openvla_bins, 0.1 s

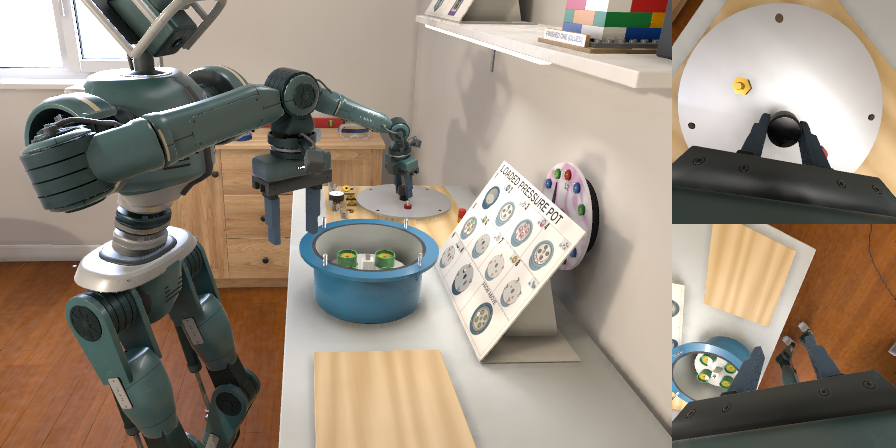R -65 10 850, -2 92 39, -79 23 -57, 58. L 215 -103 1757, 15 86 50, 54 35 -76, 39. Base. Camera 635, 1 -92 -39

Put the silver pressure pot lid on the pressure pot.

128 128 128 128 128 128 134 126 120 115 128 128 128 68 128 128 128
